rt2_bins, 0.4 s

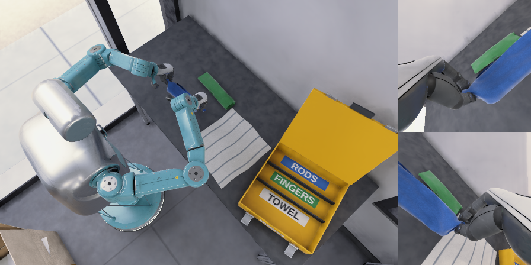R 572 -122 203, 0 0 -100, 99 12 0, 0, tips 16 39 124, 22 52 126, 4 44 123. L 551 93 202, 0 0 -100, -100 -7 0, 0, tips 17 -36 125, 21 -52 126, 2 -47 124. Base. Camera 225 -620 1339, 21 33 -92, 77 -63 -4

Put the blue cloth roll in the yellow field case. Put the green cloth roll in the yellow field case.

0 128 128 128 128 128 128 255 128 128 128 128 128 128 128 128 128 128 128 128 128 128 128 255 128 128 128 128 128 128 128 128 128 129 120 128
